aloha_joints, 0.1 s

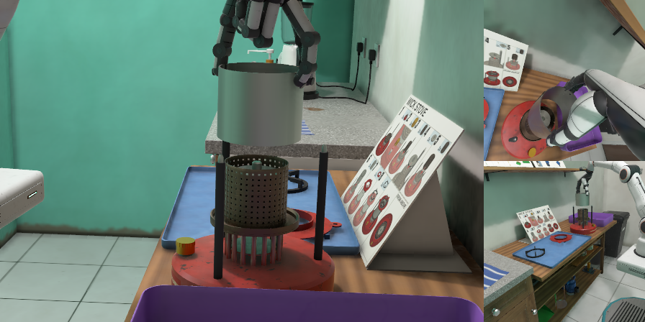R joints 23 31 49 -20 76 -24, 754 -267 369, -1 1 -100, 93 -36 -1, 127, tips 22 -7 177, 34 142 178, 9 141 178, -14 60 80, -31 59 73. Torso joints 446. Camera 901 -1369 492, -15 96 -24, 99 16 3
[0.404, 0.539, 0.849, -0.341, 1.319, -0.414, 0.93, 0.022, -0.007, 0.177, 0.034, 0.142, 0.178, 0.009, 0.141, 0.178, -0.014, 0.060, 0.080, -0.031, 0.059, 0.073, 0.446]

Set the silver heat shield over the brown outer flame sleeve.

[0.404, 0.511, 0.943, -0.312, 1.225, -0.381, 0.83, 0.022, 0.025, 0.180, 0.033, 0.125, 0.181, 0.009, 0.124, 0.178, -0.014, 0.061, 0.080, -0.030, 0.059, 0.073, 0.446]
